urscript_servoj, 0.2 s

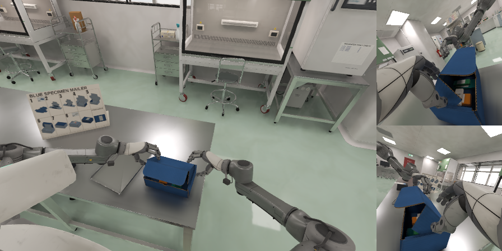R joints 47 58 -73 92 -12 28 95, 596 -96 166, -10 64 -76, 51 69 52, 59, tips 12 13 134, 25 88 135, 6 88 135, -11 89 131. L joints 43 63 -72 101 -23 13 91, 587 125 144, 14 -48 -87, -47 74 -49, 60, tips 12 -13 134, 25 -89 136, 7 -89 136, -12 -89 131. Torso joints 783. Base. Camera 83 -193 894, 72 19 -66, 28 -96 3
servoj([0.8165, 1.0062, -1.2776, 1.6078, -0.2111, 0.4950, 1.6615]) # right
rq_move(110) # right
set_thumb([0.012, 0.013, 0.134]) # right
set_index([0.025, 0.088, 0.135]) # right
set_middle([0.006, 0.088, 0.135]) # right
set_ring([-0.011, 0.089, 0.131]) # right
servoj([0.7469, 1.0980, -1.2554, 1.7671, -0.4092, 0.2263, 1.5926]) # left
rq_move(109) # left
set_thumb([0.012, -0.013, 0.134]) # left
set_index([0.025, -0.089, 0.136]) # left
set_middle([0.007, -0.089, 0.136]) # left
set_ring([-0.012, -0.089, 0.131]) # left
set_torso([0.783])
set_base([0.000, 0.000, 0.0000])

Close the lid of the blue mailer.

servoj([0.8839, 1.0679, -1.3452, 1.6857, -0.2478, 0.3795, 1.7595]) # right
rq_move(103) # right
set_thumb([0.012, 0.012, 0.134]) # right
set_index([0.025, 0.090, 0.135]) # right
set_middle([0.006, 0.090, 0.135]) # right
set_ring([-0.011, 0.091, 0.131]) # right
servoj([0.8560, 1.1514, -1.3989, 1.8657, -0.4744, 0.0256, 1.6694]) # left
rq_move(111) # left
set_thumb([0.013, -0.013, 0.134]) # left
set_index([0.025, -0.087, 0.136]) # left
set_base([0.000, 0.000, 0.0001])
